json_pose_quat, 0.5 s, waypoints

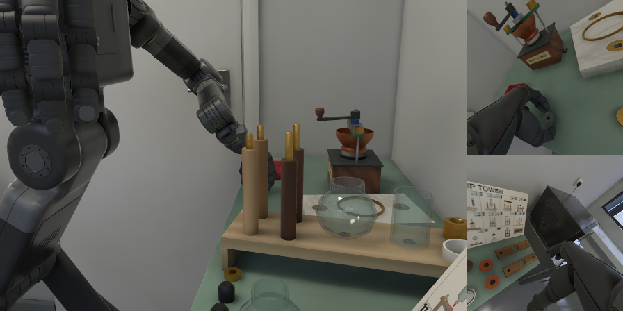R 287 -501 348, 0 0 -100, 50 -87 0, 96, tips 15 -12 123, 21 106 124, 4 106 125, -13 107 122, -28 104 102. L 343 213 25, 0 0 -100, -82 -57 0, 38, tips 15 -20 124, 24 -73 125, 6 -73 125, -10 -40 66, -21 -40 59. Base. Camera 440 -759 377, -15 95 -26, 99 15 -3
{"right": {"position": [0.287, -0.501, 0.348], "rotation": [0.002, -0.966, -0.260, 0.001], "gripper": 0.096, "thumb": [0.015, -0.012, 0.123], "index": [0.021, 0.106, 0.124], "middle": [0.004, 0.106, 0.125], "ring": [-0.013, 0.107, 0.122], "little": [-0.028, 0.104, 0.102]}, "left": {"position": [0.343, 0.213, 0.025], "rotation": [0.001, 0.887, -0.462, -0.001], "gripper": 0.038, "thumb": [0.015, -0.020, 0.124], "index": [0.024, -0.073, 0.125], "middle": [0.006, -0.073, 0.125], "ring": [-0.010, -0.040, 0.066], "little": [-0.021, -0.040, 0.059]}, "base": [0.000, 0.000, 0.000]}

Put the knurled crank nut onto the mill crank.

{"left": {"position": [0.343, 0.214, 0.016], "rotation": [0.002, 0.887, -0.462, 0.001], "gripper": 0.020, "thumb": [0.015, -0.031, 0.123], "index": [0.023, -0.066, 0.125], "middle": [0.006, -0.065, 0.124], "ring": [-0.010, -0.040, 0.065]}}
